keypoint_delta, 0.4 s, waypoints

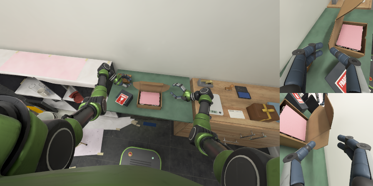R 270 773 496, -77 17 61, 16 -88 44, 58, tips 0 -38 145, 12 37 147, -12 37 147. L -85 782 578, 74 61 30, 20 23 -95, 18, tips 0 18 146, 12 -17 147, -12 -17 146. Base. Camera 984, 0 86 51, 100 0 0

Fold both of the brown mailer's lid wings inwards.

R505470521512539466535604515t500500500i500500500m500500500 L500500500499499504501501496t500500500i500500500m500500500 B500500500
